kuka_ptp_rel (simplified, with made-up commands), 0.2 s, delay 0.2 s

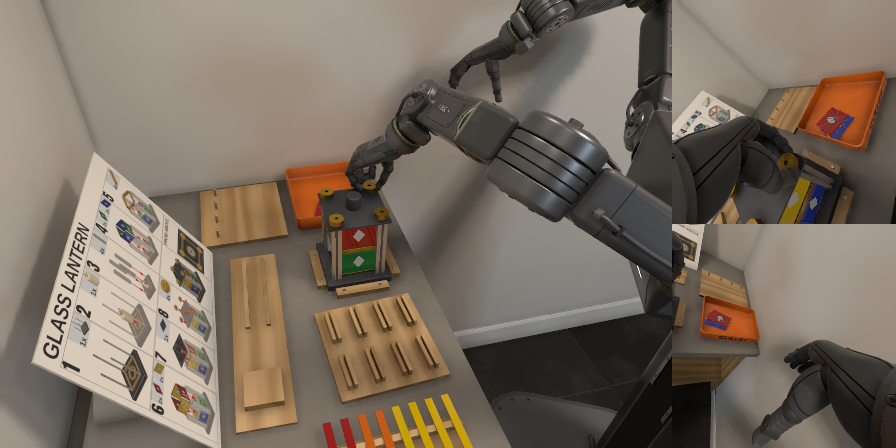R joints 11 125 13 131 98 -67 67, 400 -308 251, 0 0 -100, 95 -32 0, 81, tips 13 -10 103, 18 89 104, 3 90 105, -11 90 102, -24 88 86. L joints 122 5 -116 85 87 -61 80, 569 -62 161, 0 0 -100, -100 5 0, 18, tips 15 -27 104, 20 -56 105, 5 -57 105, -8 -34 49, -18 -34 44. Torso joints 655. Base. Camera 450 691 695, 19 -75 -64, -97 -23 -1

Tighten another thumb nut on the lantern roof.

R: PTP_REL {A1 -0.06, A2 0.00, A3 -0.01, A4 -0.05, A5 -0.03, A6 0.03, A7 -0.02}
L: PTP_REL {A1 -0.81, A2 1.28, A3 0.81, A4 0.33, A5 -0.01, A6 1.86, A7 -4.32}
L: GRIP(1.1)
L: SET_thumb({thumb_x -2.0, thumb_y 6.3, thumb_z 4.2})
L: SET_index({index_x 0.1, index_y -2.9, index_z 1.6})
L: SET_middle({middle_x 0.6, middle_y -1.7, middle_z 1.0})
L: SET_little({little_x -0.2, little_y -0.9, little_z -0.6})
